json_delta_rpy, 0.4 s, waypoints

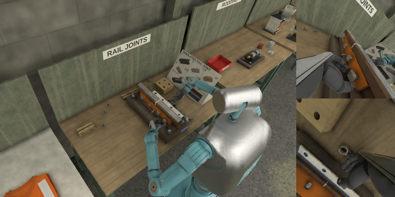R 568 -162 73, -1 100 -5, 0 -5 -100, 30, tips 15 24 125, 24 69 125, 7 69 125. L 437 74 115, -8 -94 -34, -97 0 25, 42, tips 15 -18 124, 24 -75 125, 6 -75 125. Base. Camera -119 795 1329, 48 -48 -74, -64 -77 8

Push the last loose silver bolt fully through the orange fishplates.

{"right": {"position": {"x": 0.0, "y": -0.1, "z": 0.0}, "thumb": {"thumb_x": 0.1, "thumb_y": 0.8, "thumb_z": -0.5}, "index": {"index_x": 0.0, "index_y": 0.1, "index_z": 0.0}, "middle": {"middle_x": 0.0, "middle_y": -0.3, "middle_z": 0.2}}, "left": {"position": {"x": 0.4, "y": -13.5, "z": 0.3}, "thumb": {"thumb_x": 0.1, "thumb_y": 0.2, "thumb_z": 0.0}, "index": {"index_x": 0.0, "index_y": -0.1, "index_z": 0.0}, "middle": {"middle_x": 0.0, "middle_y": -0.1, "middle_z": 0.0}}}
